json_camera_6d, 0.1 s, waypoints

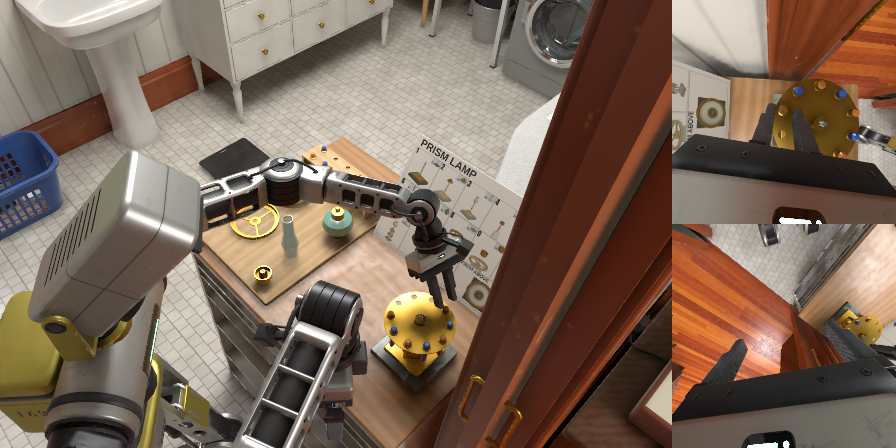R -5 238 792, 0 66 75, -5 -75 66, 110. L 227 155 1156, 28 89 35, -84 40 -36, 25. Base. Camera 1151, 0 -66 -75
{"right": {"position": [-0.005, 0.238, 0.792], "rotation": [-0.999, 0.042, -0.032, -0.053, -0.751, 0.658], "gripper": 0.110}, "left": {"position": [0.227, 0.155, 1.156], "rotation": [0.460, 0.193, -0.867, -0.842, 0.404, -0.357], "gripper": 0.025}, "base": [0.000, 0.000, 0.000]}

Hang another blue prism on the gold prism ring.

{"right": {"position": [-0.005, 0.238, 0.792], "rotation": [-0.999, 0.043, -0.032, -0.053, -0.751, 0.658], "gripper": 0.110}, "left": {"position": [0.193, 0.097, 1.199], "rotation": [0.622, 0.118, -0.774, -0.704, 0.517, -0.487], "gripper": 0.028}, "base": [0.000, 0.000, -0.001]}
